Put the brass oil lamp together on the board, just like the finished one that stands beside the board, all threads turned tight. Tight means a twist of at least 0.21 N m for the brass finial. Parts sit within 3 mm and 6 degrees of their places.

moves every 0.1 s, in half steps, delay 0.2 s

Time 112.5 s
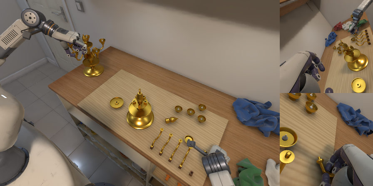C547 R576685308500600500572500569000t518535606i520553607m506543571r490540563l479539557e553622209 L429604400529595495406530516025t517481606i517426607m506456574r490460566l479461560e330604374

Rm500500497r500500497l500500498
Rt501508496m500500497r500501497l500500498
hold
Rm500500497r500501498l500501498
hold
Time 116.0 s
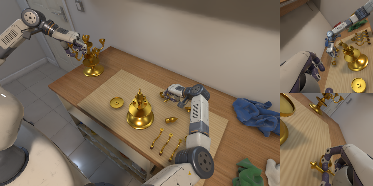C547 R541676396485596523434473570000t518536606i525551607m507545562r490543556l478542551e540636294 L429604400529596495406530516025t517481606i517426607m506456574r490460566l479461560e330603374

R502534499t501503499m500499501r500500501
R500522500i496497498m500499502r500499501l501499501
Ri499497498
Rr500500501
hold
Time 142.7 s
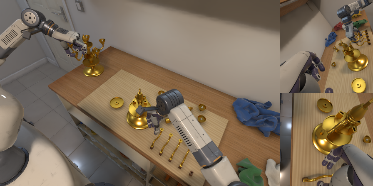C547 R513658333503594467465532588034t515522624i523571625m506571625r490540566l478539560e559626259 L429604400529595495406530516025t517481606i517426607m506456574r490460566l479461560e330603374

R506508487519468505500
R504508488520468507500
R506508490520466507500
R506508487519466505500
R507508489519468505500
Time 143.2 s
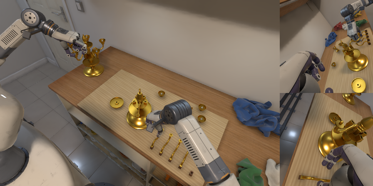C547 R515660331506599487439514578034t515522624i523571625m506571625r490540566l478539560e559629248 L429604400529595495406530516025t517481606i517426607m506456574r490460566l479461560e330603374

R506508490519468505500
R506506490516472504500
R505506492512480504500
R502504496507488503500
hold
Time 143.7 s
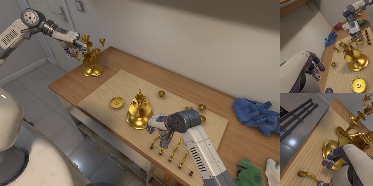C547 R516662329504600503421501561034t515522624i523571625m506571625r490540566l478539560e559631240 L429604400529595495406530516025t517481606i517426607m506456574r490460566l479461560e330603374

hold
hold
R494516490t500505500i500495500m500495500
R490530483
R490540483i500495500m500495500
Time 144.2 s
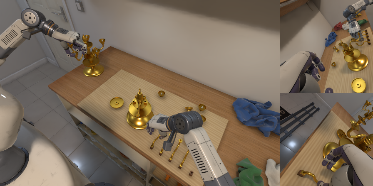C547 R516663328503600504419500559032t515523624i523570625m506570625r490540566l478539560e559632239 L429604400529595495406530515025t517481606i517426607m506456574r490460566l479461560e330603374

R494540490t500504500i500495500m500495500
R497540495t500504500i500495500m500495500
R499534498t500504500i500495500m500495500
R500520500t500504500i500495500m500495500
Rt500504500i500495500m500495500
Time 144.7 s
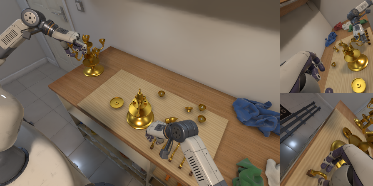C547 R514672326503600504419500559016t515531624i523562625m506561625r490540566l478539560e557635235 L429604400529595495406530516025t517481606i517426607m506456574r490460566l479461560e330603374

Rt500504500i500495500m500495500
Rt500504500i500494500m500495500
Rt500504500i500494500m500495500
Rt500501499i500498499m500499499
Rt500506498i499497498m500498498r500500499l501500499
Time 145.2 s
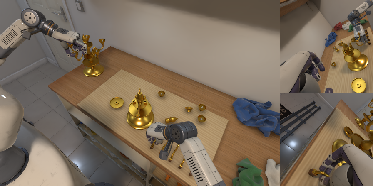C547 R514673326503600504419500559005t515535625i524555626m506555626r490540566l478539560e557635235 L429604400529595495406530516025t517481606i517426607m506456574r490460566l479461560e330603374

Rt501511496i499496497m500497497r500500497l501500497
Rt501512496i499495498m499495498
Ri499494498r500500497l501500497
Rt501510497r500500497
Rr500500497l500500498
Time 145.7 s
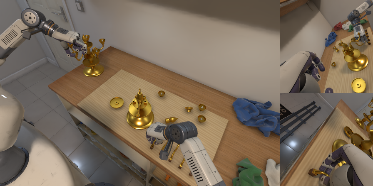C547 R514673326503600504419500559004t515536624i524555625m506555625r490540563l479539557e557635235 L429604400529595495406530516025t517481606i517426607m506456574r490460566l479461560e330603374

Rr500500497l500500498
hold
Rr500501497l500501498
hold
R501496502
R502476503r499501499l500501498
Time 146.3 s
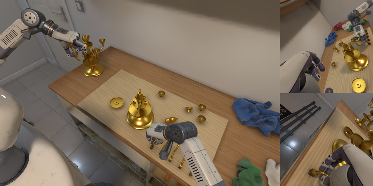C547 R514673326503600504419500559004t515536624i524555625m506555625r491540558l479540553e557635235 L429604400529595495406530516025t517481606i517426607m506456574r490460566l479461560e330603374

R502454511
R505442536502502499500
R510438567504502500500r500501499
R514436585504504500500
R515436591504504500500
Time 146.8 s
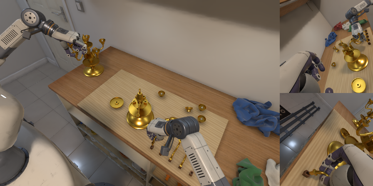C547 R515664331503600505420499560004t515536624i524555625m506555625r490542557l478541551e558633243 L429604400529596495406530516025t517481606i517426607m506456574r490460566l479461560e330603374

R515438591504504500500
R515436591506504499500
R514438590506504499500
R509438590506504499500
R494438587505504501500
